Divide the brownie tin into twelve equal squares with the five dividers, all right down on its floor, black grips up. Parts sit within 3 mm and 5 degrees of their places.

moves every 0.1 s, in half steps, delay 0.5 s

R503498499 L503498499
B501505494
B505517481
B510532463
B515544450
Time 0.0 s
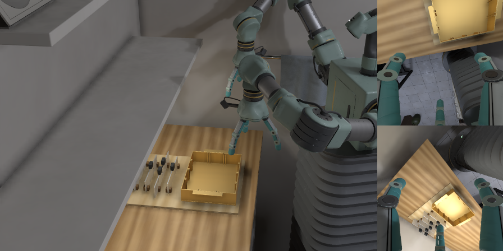C529 R550692669500600500514500401142t500418647i571541647m429541647e596609717 L545695576500600500486500599142t500582647i571459647m429459647e576650514

B516549445
B515546449
B511536460
B506520478
B502506490
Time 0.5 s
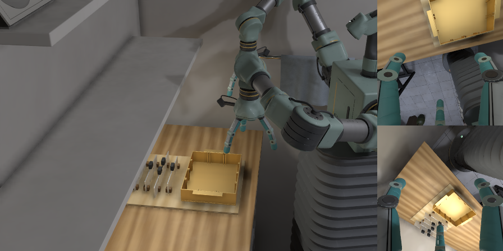C529 R553692668500600499504499400142t500418647i571541647m429541647e603608709 L540695575500600500496500600142t500582647i571459647m429459647e564650509

B500502488
B499506475
B498511461
R499494483 B498515450
B499519440
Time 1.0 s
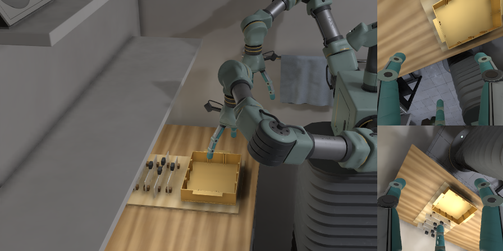C529 R556692661500600500493500400142t500418647i571541647m429541647e612609699 L531695570500600501507499600142t500582647i571459647m429459647e548650505

B499521432
B499522425
B499523422
B499523420
B499523422
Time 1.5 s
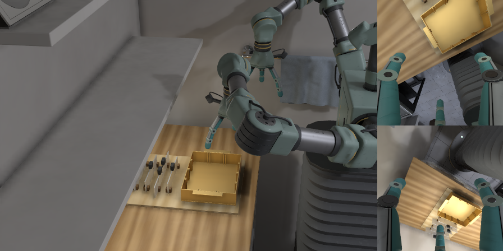C529 R566692667500600500480500402142t500418647i571541647m429541647e623608697 L531695580500600500520500598142t500582647i571459647m429459647e541650511

B499522425
B498521431
B498518438
B499515447
B500512458
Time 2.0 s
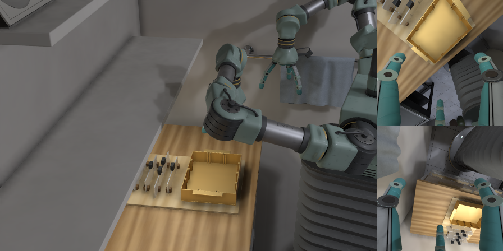C529 R589692674500600500454500411142t500418647i571541647m429541647e651609688 L531695601500600500546500589142t500582647i571459647m429459647e522650530

B499509471
B499505485
hold
hold
hold
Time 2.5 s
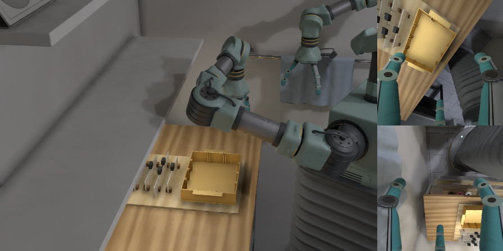C529 R609692674500600500434500425142t500418647i571541647m429541647e676609671 L536695616500600500566500575142t500582647i571459647m429459647e509650553

hold
hold
hold
R501498496
R501506496e495508503 L501506496e499510502
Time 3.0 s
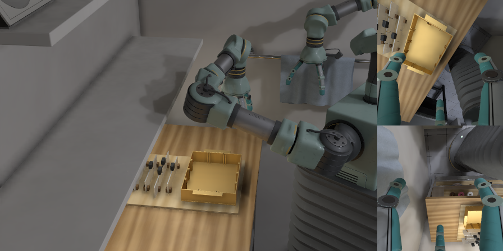C529 R612692674500600500432500426142t500418647i571541647m429541647e678609669 L537695618500600500568500574142t500582647i571459647m429459647e508650555

R501518498e495522503 L501518498e499522502
R501536498e493540502 L501536498e499540502
R501550498e492552504 L501552498e499554502
R501560498e492558506 L501562498e499560502
R501560498e492556506 L501560496e499560502
R501554498e494554504 L501554496e499556502
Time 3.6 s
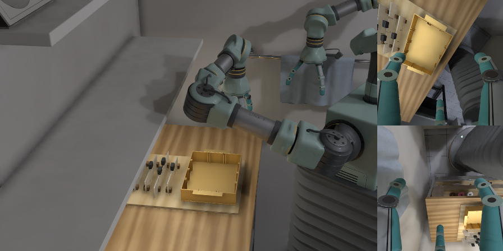C529 R612692674500600500432500426142t500418647i571541647m429541647e678609669 L536695618500600500568500574142t500582647i571459647m429459647e508650555

R503548497e495552503 L503548497e499552502
R503544497e496550501 L503544499e501550503
R501544496e496550501 L503546499e501550503
R501548498e493552502 L501548498e501552503
R501548498e493552502 L501550498e499554502
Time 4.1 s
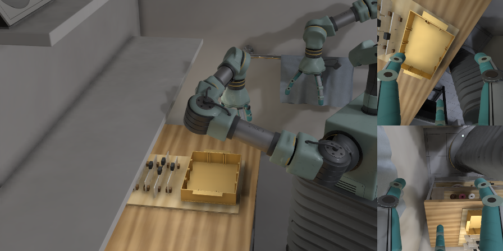C529 R612703674500600500432500426142t500418647i571541647m429541647e677619669 L536706618500600500568500574142t500582647i571459647m429459647e508661555

R501546498e495552503 L501546498e501550503
R501534498e499548497 L501534498e504544501
R501520498e499534497 L501518496
hold
hold
